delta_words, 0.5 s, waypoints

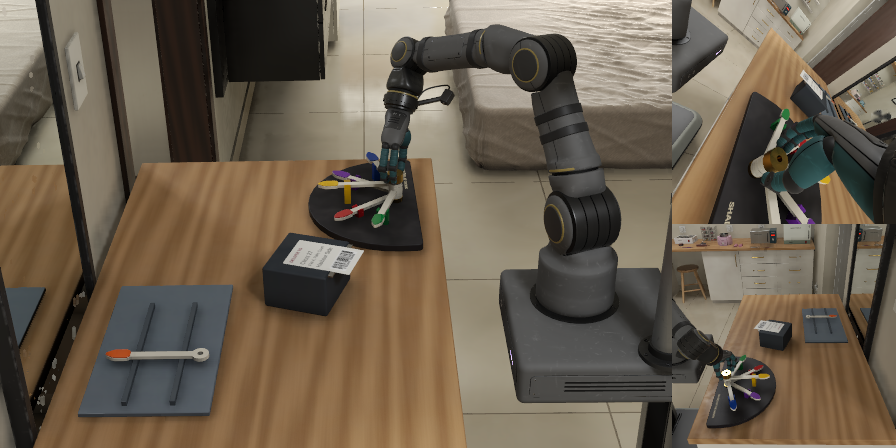R 83 940 1794, -1 100 0, -43 -1 -90, 39, tips 13 14 104, 20 65 105, 5 65 105. Base. Camera 1852, -2 50 86, 100 3 0

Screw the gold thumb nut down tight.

R left 1 down 1 ccw 22 close 29t500509500i500491500m500489500 B500500500
